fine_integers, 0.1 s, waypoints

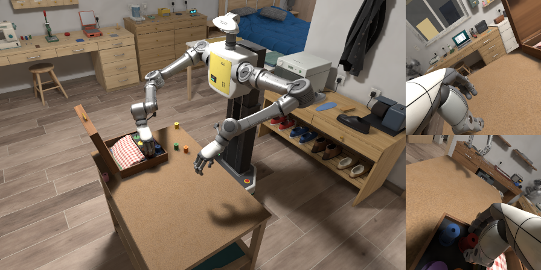R 677 122 85, 0 0 -100, 17 99 0, 36, tips 14 24 134, 26 76 136, 7 76 136, -11 71 131. L 564 498 193, 9 -6 -99, -99 -9 -9, 50, tips 13 -18 134, 25 -83 136, 7 -83 135, -11 -84 131. Base. Camera 1090 1250 1054, -46 -67 -59, -83 55 2
67728,12171,8531,-2710,-31286,22,3639,1411,2368,13446,2566,7611,13587,702,7642,13575,-1105,7114,13090,56408,49795,19281,-23048,21049,-1718,4957,1316,-1761,13408,2467,-8347,13560,656,-8330,13548,-1128,-8429,13139,0,0,0

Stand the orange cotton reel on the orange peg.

67554,12205,11379,-2724,-31260,-39,4612,1369,1919,13446,2468,8196,13581,700,8230,13573,-1104,8256,13088,56399,49796,19304,-23050,21050,-1721,4902,1283,-1750,13399,2547,-8334,13536,652,-8381,13587,-1130,-8432,13136,-47,-11,1
